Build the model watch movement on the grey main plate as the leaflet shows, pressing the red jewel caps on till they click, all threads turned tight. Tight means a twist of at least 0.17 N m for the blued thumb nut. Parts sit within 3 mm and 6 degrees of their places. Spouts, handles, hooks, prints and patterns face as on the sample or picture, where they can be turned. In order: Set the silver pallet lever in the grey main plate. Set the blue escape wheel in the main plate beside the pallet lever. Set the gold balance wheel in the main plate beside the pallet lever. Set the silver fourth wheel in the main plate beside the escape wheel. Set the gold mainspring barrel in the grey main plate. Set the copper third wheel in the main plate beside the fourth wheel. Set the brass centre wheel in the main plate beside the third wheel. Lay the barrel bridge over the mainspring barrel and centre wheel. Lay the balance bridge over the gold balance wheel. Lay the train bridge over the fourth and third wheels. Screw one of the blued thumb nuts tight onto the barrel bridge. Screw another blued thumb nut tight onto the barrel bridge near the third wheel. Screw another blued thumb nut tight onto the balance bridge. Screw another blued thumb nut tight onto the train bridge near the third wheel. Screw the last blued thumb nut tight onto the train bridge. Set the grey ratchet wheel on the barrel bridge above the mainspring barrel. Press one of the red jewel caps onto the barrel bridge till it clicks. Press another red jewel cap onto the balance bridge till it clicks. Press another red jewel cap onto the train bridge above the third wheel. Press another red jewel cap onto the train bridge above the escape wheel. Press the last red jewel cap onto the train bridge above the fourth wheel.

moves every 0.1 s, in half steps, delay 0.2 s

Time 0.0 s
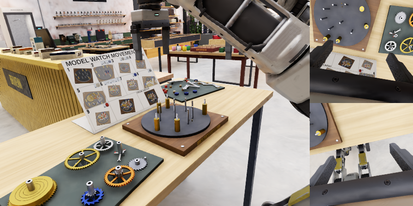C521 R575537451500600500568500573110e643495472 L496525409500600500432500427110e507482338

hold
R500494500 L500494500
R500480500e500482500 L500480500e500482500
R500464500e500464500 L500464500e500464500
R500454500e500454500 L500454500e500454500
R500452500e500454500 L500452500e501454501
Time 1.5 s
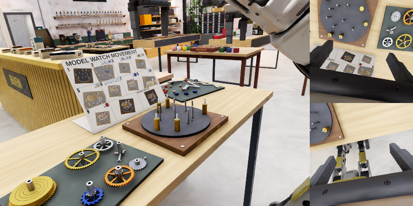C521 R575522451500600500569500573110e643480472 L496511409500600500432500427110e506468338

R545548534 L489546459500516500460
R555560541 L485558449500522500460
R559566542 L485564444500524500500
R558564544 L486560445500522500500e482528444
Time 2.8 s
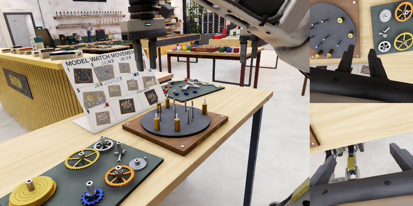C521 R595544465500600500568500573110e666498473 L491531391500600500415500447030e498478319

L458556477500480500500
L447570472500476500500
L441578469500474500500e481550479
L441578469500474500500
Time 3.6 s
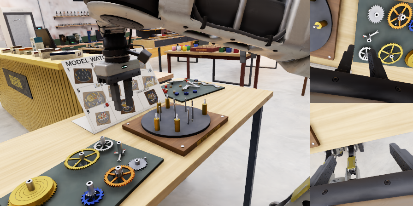C521 R595544465500600500569500573110e666498473 L470561380501600500441500419030e493493312

L481570491500482503500e493530502
L493550496501486501500
L500526500500492500500
hold
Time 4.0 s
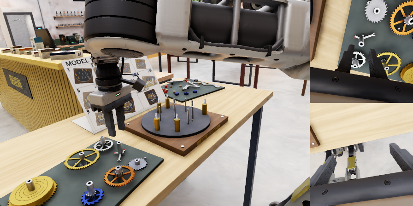C521 R595544465500600500569500573110e666498473 L467574378500600500451500413030e491500312

hold
L500500500
L500502500
L500514500
L500526500
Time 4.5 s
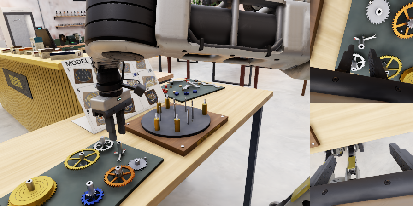C521 R595544465500600500569500573110e666498473 L467576378500600500452500412030e491500313

L500532500
L500532500
L500524500
L500516500
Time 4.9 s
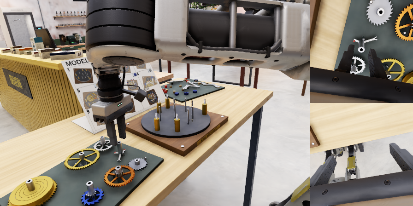C521 R595544465500600500569500573110e666498473 L467581378500600499452499412030e490503314

L500508500
hold
hold
L500500500501500499470
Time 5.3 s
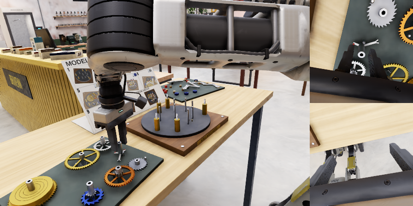C521 R595544465500600500569500573110e666498473 L467584378500600499452500412030e490504315

hold
hold
hold
hold
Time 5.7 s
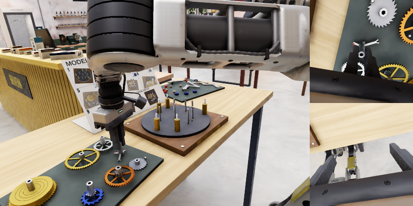C521 R595544465500600500569500573110e666498473 L467584378501600500452500412012e490504314

hold
L500476500
L500450500
L501422501
L507408504
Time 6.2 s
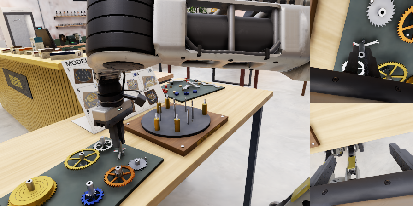C521 R595544465500600500569500573110e666498473 L467577378501600500452500412012e491502313

L522410515499502501500e508460500
L542424529499506501500
L560452544500514500500
L576478556501522499500
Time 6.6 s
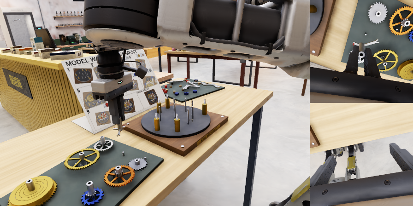C521 R595544465500600500569500573110e666498473 L472561381500600500450500413012e492495313

L583492560499522499500
L586498560499520499500e503480555
L586500560500520500500e506480561
L585500559501520501500e507484562
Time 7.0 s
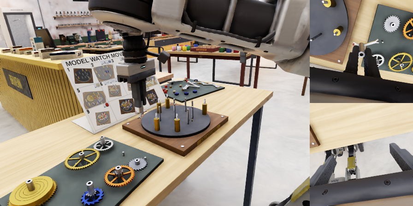C521 R595544465500600500569500573110e666498473 L489558393500600499437500422012e492491323

L586500560501520499500e509488566
L585500562501520499500e513490570
L585500562500520500500e517492575
L583500560500520500500e522494573
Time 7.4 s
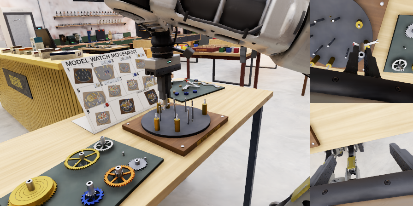C521 R594544465500600500569500573110e666498473 L508558406500600500426500433012e495488337

L575504552501522499500e524496567
L565508545501522499500
L546518533500514500500
L529526522500508500500
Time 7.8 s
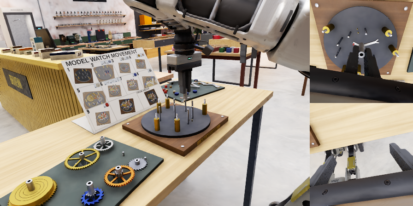C521 R595544465500600500569500573110e666498473 L524558418500600500416500445012e500487352

L514518511
hold
R500500500 L500500500
hold
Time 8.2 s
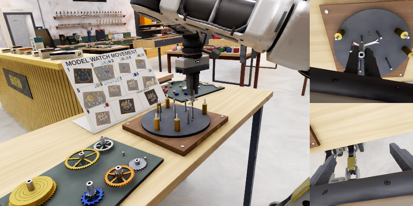C521 R595544465500600500568500573110e666498473 L528562421500600500414500448012e501489357

L499502499
L499508499
L497516500
L499520501
L499520501
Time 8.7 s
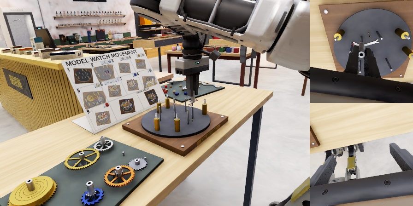C521 R595544465500600500569500573110e666498473 L528564421500600500414500448012e501490357

L500518500
L500514500
L500508500
hold
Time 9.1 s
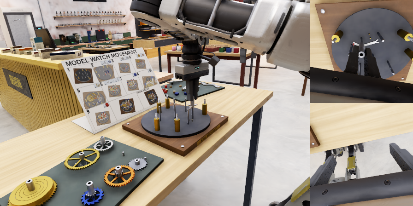C521 R594544465500600500569500573110e666498473 L528568421500600500414500448012e501492358

hold
hold
L500516500
L500534500
L500544500
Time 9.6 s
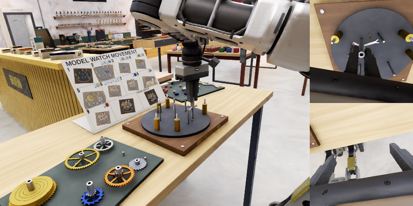C521 R595544465500600500569500573110e666498473 L528571421500600500414500448012e500493358

L500544500
L500534500
L500520500500500500510
hold
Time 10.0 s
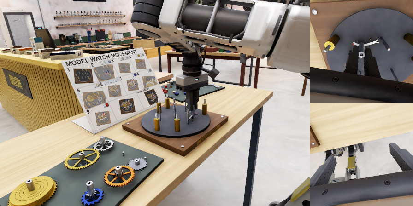C521 R594544465500600500569500573110e666498473 L528578421500600500414500448012e500497360

hold
L500500500
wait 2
L500476500e503482497
L499448499e503468489
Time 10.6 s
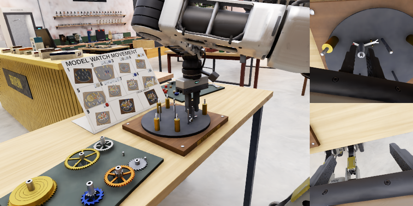C521 R594544465500600500569500573110e666498473 L528579421500600500414500448022e500498360

L494430492e499462477
L487428482500498500508
L469452465500490500500
L455480446500480500500
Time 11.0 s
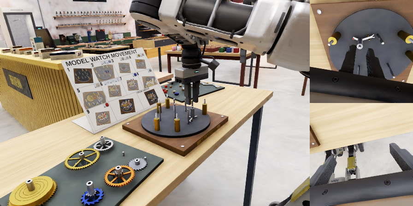C521 R595544465500600500569500573110e666498473 L526564418500600500415500447030e500490355

L440496429500474500500
L433500420500472500500e477498409
L430500417500472500500e482500403
L430500417500472500500e488506406
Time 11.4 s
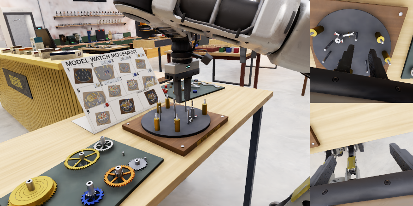C521 R594544465500600500568500573110e666498473 L513563403500600500427500432030e494489338

L430500417499472499500e492512404
L430500417497472500500e498516407
L430500417499472501500e505520408
L430500417499472501500e511522411
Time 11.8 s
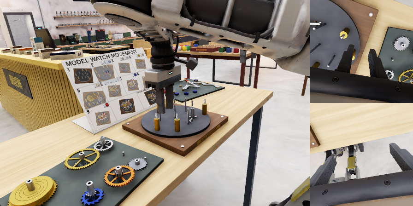C521 R594544465500600500569500573110e666498473 L497563385500600500443500418030e493492317

L430500417500472500500
L430500417500472500500
L430500417499474501500
L430500417499474501500
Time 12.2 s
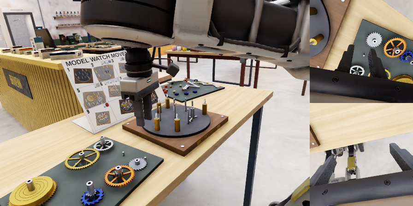C521 R594544465500600500569500573110e666498473 L484563369500600501459501409030e496498298

L430500417500472500500
L432502418499472499500
L442504431497470500500
L452510443499468501500
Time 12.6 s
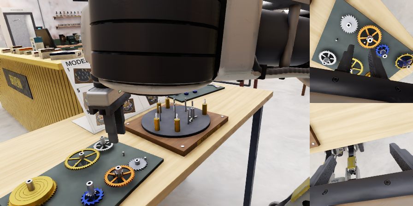C521 R594544465500600500569500573110e666498473 L469563351501600501479501402030e500505286

L456526450499474501500
L459544453500482500500
L472552468500488500500
L487548485499490501500
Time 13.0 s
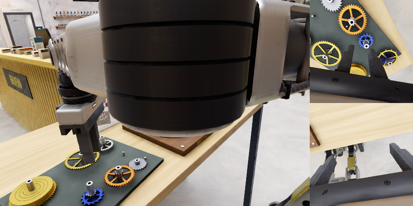C521 R595544465500600500569500573110e666498473 L459569339501600500498500400030e502508282

L496528496499494501500
hold
hold
L501500501
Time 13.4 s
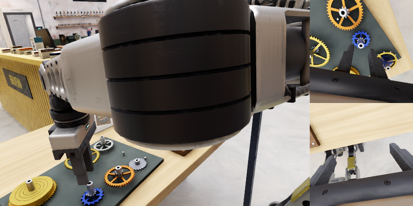C521 R595544465500600500569500573110e666498473 L457576337500600500503500400030e502509282

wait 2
L501514501
L503528503
L501532501
L500530500
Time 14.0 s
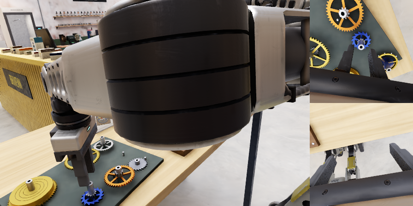C521 R595544465500600500569500573110e666498473 L458579337500600500503500400030e502510282

L500524500
L500516500
L500506500
hold
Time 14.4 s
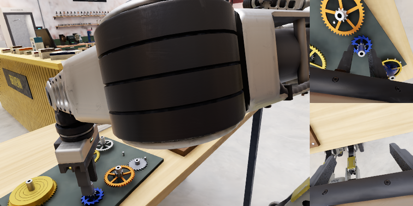C521 R594544465500600500568500573110e666498473 L458584337500600499503499400030e501510283

L500500500501500501470
hold
hold
hold
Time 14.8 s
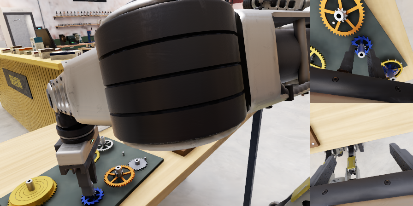C521 R594544465500600500569500573110e666498473 L458584337500600500503500400013e502510283

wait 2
L500476500
L500446500
L503418503
L506404508499498499500
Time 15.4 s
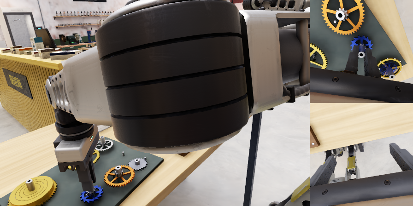C521 R594544465500600500569500573110e666498473 L458579337499600500503500400013e502510282

L519408526499496499500
L538426547500494500500
L554456568500488500500
L563482582501484499500
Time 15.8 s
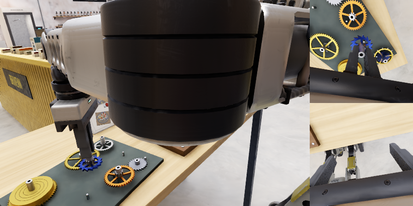C521 R594544465500600500569500573110e666498473 L464558345499600500507500400013e502507283

L566496588500482497500
L567500586500484500500
L567500586500484500500
L567500586501484499500
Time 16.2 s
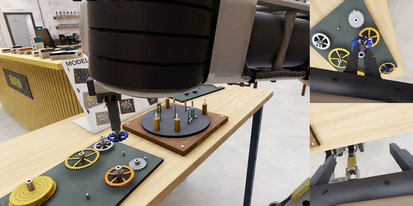C521 R594544465500600500569500573110e666498473 L478557363499600499519499402013e497502292

L567500586501484499500e480470573
L566500585501484499500e485466580
L566500585500484500500
L567500586500484500500
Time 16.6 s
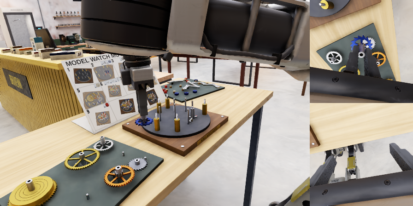C521 R595544465500600500569500573110e666498473 L492557382500600499531499405013e493496308

L566500588503484500500
L564498586503484500500
L566500585500484500500e512482597
L567500586500484500500e519482599
